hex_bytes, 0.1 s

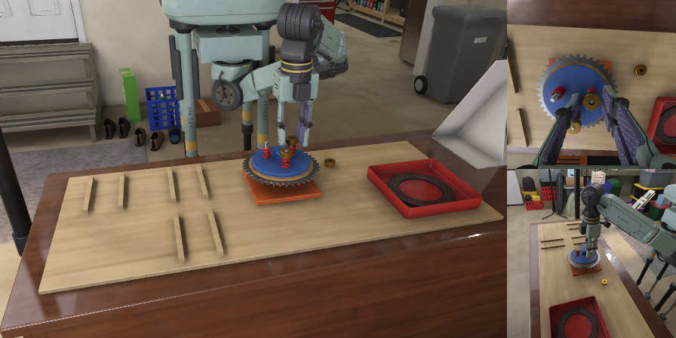R 90 398 839, 0 100 0, 96 0 28, 35. Base. Camera 520, 0 50 87, 100 -1 0

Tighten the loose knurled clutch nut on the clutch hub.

8007FF7FB7FD7FF52DB62800800800
